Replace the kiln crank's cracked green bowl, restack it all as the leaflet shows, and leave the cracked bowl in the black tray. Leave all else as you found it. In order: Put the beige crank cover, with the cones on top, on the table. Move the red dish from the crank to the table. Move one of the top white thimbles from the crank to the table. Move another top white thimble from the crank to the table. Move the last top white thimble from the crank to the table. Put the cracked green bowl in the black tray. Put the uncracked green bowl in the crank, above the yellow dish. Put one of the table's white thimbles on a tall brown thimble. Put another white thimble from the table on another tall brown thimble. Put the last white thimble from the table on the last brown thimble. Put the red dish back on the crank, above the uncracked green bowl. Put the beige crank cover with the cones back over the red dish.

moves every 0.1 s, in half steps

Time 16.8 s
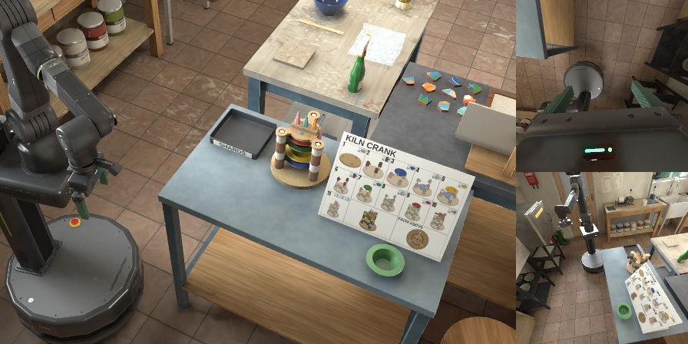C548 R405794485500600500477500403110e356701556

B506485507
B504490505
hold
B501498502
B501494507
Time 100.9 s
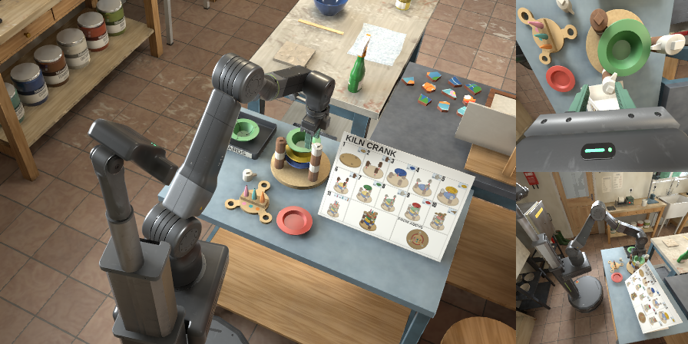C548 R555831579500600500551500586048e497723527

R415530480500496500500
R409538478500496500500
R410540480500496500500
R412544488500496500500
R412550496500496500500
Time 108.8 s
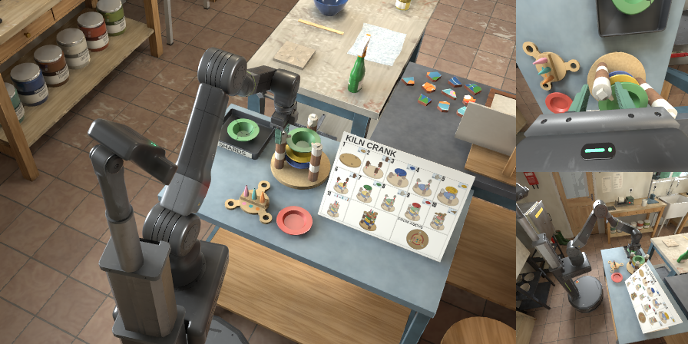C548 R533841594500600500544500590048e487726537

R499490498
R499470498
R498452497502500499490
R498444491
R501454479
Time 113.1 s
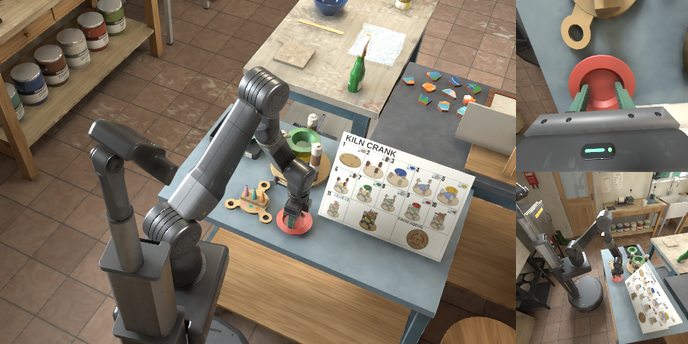C548 R544879535500600500543500590047e512733527

R494434525
R492424545
R490418559
R488418563
R490420564
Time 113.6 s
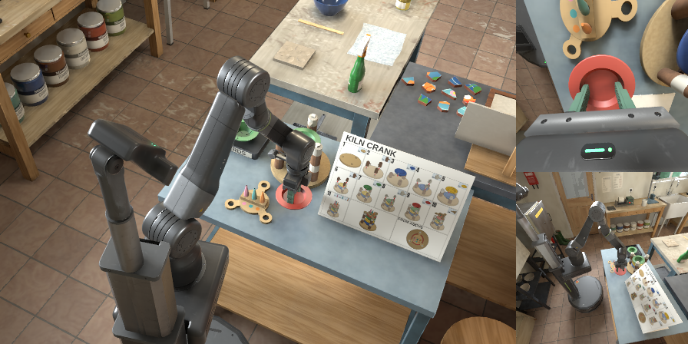C548 R543858547500600500543500590047e499721522

R490420564
R490420564
R491420566
R492422567
R497428571
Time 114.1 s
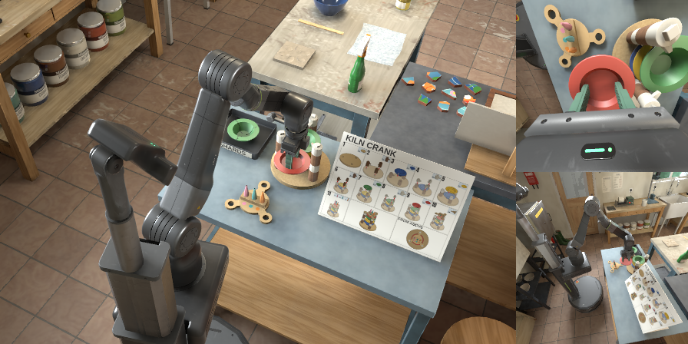C548 R541838564500600500543500590047e489716520

R509440579500502500500
R521456585
R534476588
R541490585
R537500573
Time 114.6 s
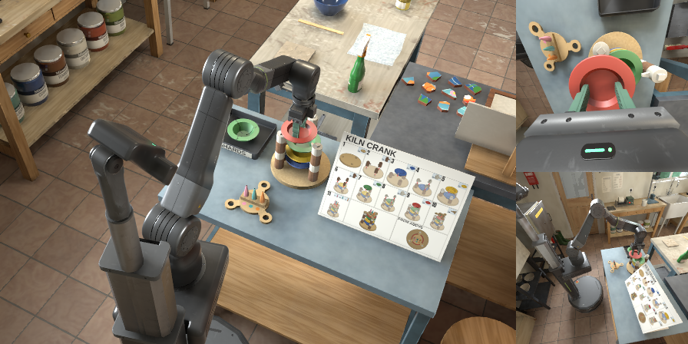C548 R548826589500600499544501590047e491723531

R529506556
R518514532
R507520512
R500512503
hold
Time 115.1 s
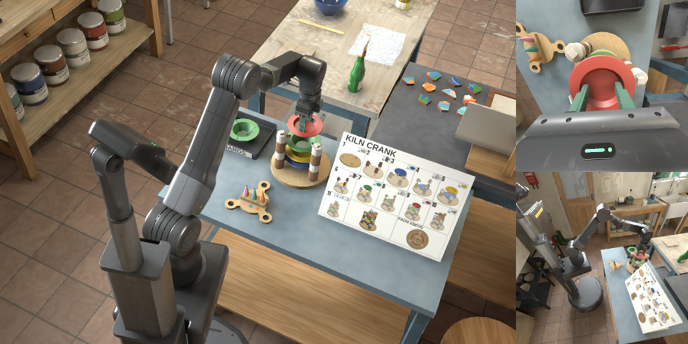C548 R552830598500600500544500590048e495730537

hold
hold
hold
R499516498
R500534497
R500536497
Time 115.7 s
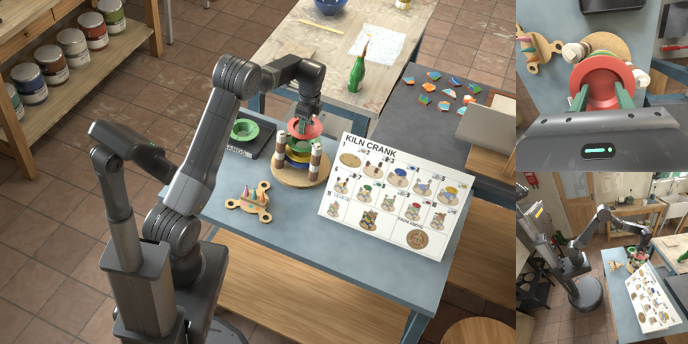C548 R552833598500600500544500590048e496732539

R498528497
R496522498
R496516498500500500497
hold
R499500498502498499500
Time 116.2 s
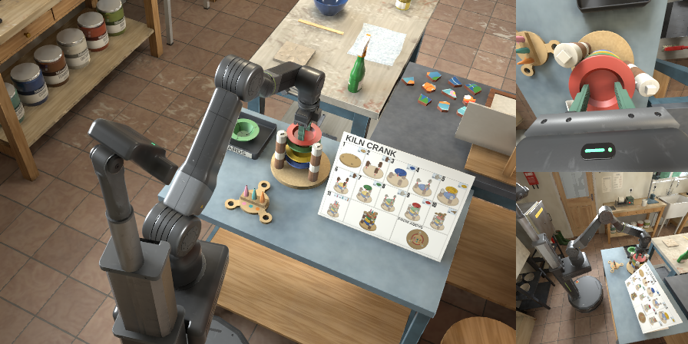C548 R552840598500600500544500590046e497734540

R499498498500498500494
hold
hold
hold
R498478497
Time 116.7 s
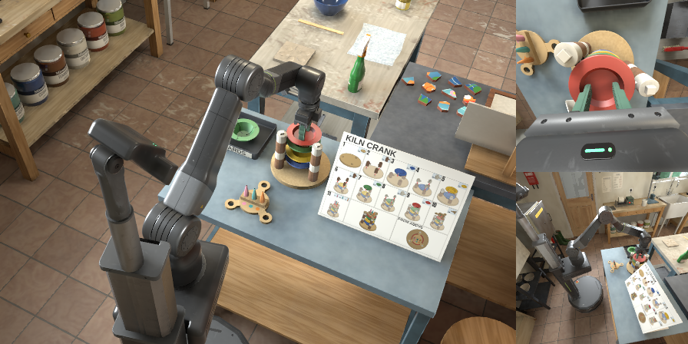C548 R553840598500600500543500590039e497734540

R495458497502500499508
R483452485
R468458469
R452468452
R438478437
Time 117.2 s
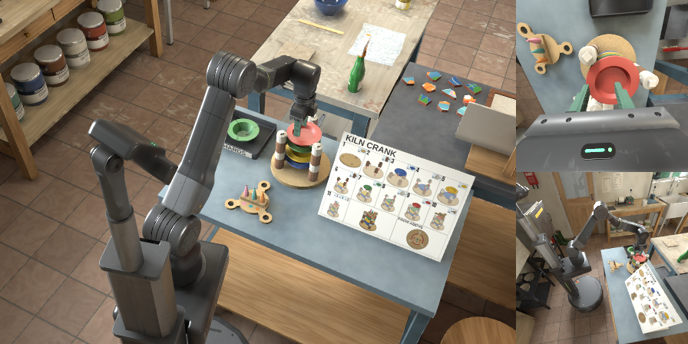C548 R546830592500600500543499590047e491724533

R431494429
R431512429
R433532435
R439548439
R443558441
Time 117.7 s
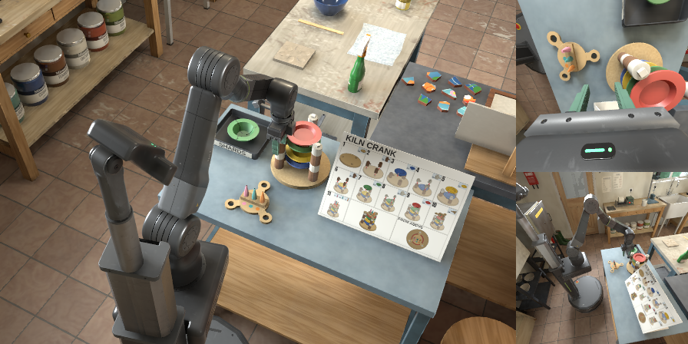C548 R529836574501600501543499590047e482715523

R444562442
R444562445
R447560445
R452554452
R459548458
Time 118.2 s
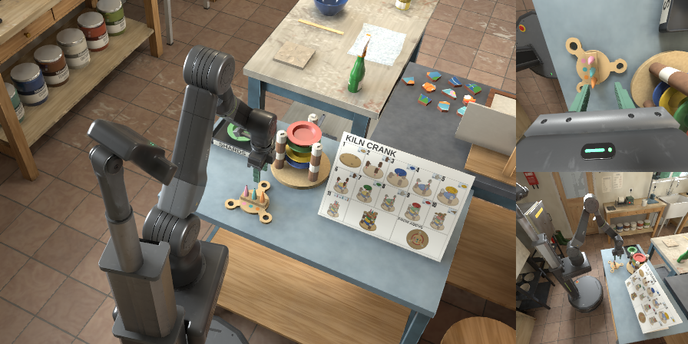C548 R514852559500600500543499590047e480715525

R475538474
R488526489
R496514495
hold
hold
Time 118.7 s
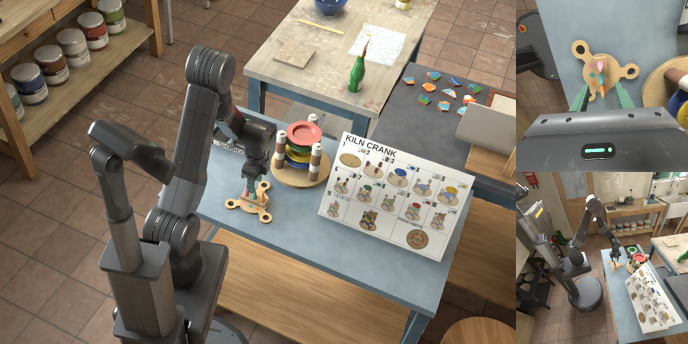C548 R511859556500600500543500590047e480717528

hold
hold
R499516498
R499536498
R499552498
R499558498500502500500
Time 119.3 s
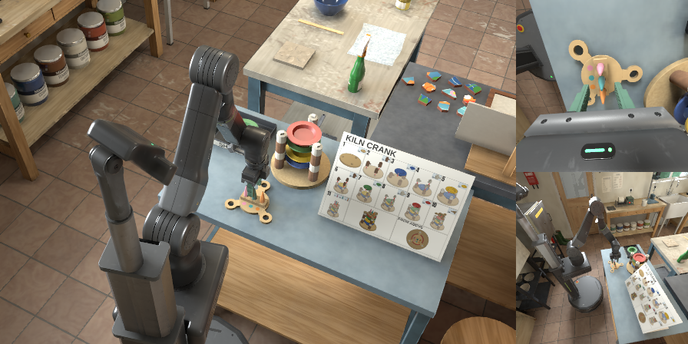C548 R511864556500600500543500590047e483722534

R499554498
R499546498
R499534498
R499522498
R499510498
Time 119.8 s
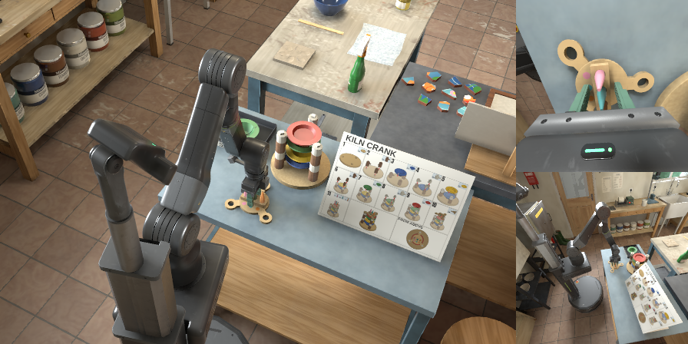C548 R511878556500600500544500590047e487731542

hold
hold
R499498498500500500460
R499498498500500500460
R499498498500500500460
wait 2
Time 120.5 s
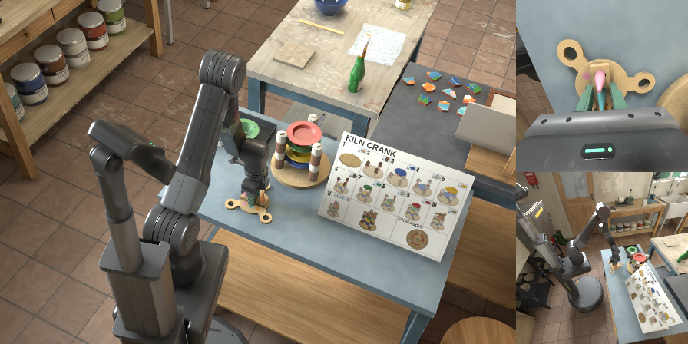C548 R511878556500600500544500590030e487731543

R499498498500500500470
hold
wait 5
R502478499
R504452499
R513422500
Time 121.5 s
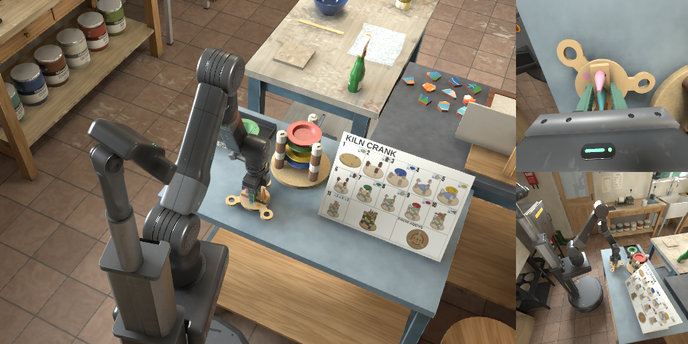C548 R512871556500600500544500590030e486727539

R521402501
R530394502
R532394502
R534396504
R536398510
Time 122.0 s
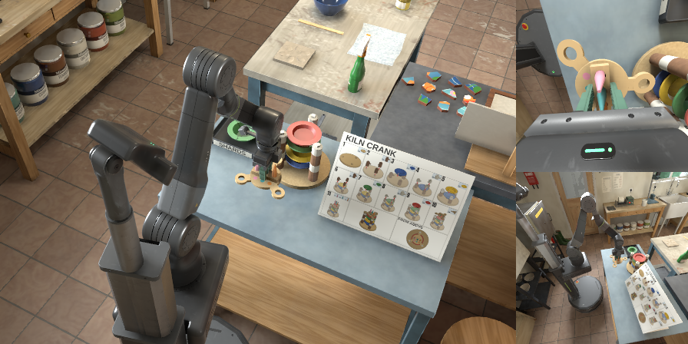C548 R519846557500600500544500590030e480712519

R543406522
R550416537
R556434558
R560452572
R559474581
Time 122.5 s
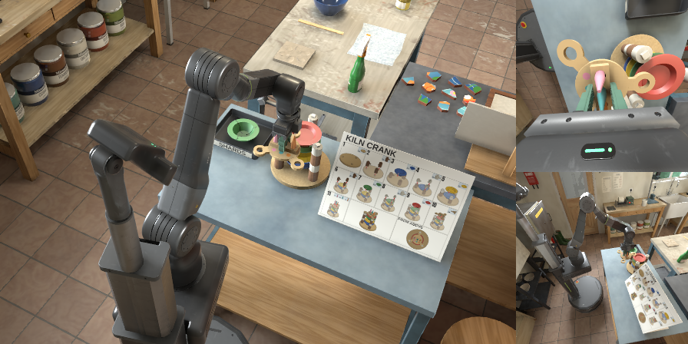C548 R535825571500600500544501590030e482711516

R558488586
R555494589
R554496587
R547500575
R536506558
